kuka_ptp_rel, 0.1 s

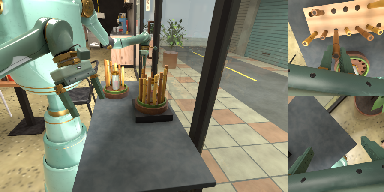R joints 33 42 -40 128 81 -126 98, 417 -216 333, 40 0 -91, 0 -100 0, 110. L joints -4 43 41 77 81 -127 16, 243 663 227, 0 0 -100, 18 -98 0, 17. Torso joints 496. Base. Camera 721 -544 567, -33 84 -44, 93 38 3

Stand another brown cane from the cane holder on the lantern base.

R: PTP_REL {A1 -0.13, A2 0.01, A3 0.02, A4 -0.01, A5 -0.18, A6 0.14, A7 -0.12}
L: PTP_REL {A1 -1.60, A2 -0.63, A3 1.37, A4 3.14, A5 2.15, A6 -2.56, A7 2.01}
L: GRIP(0.4)
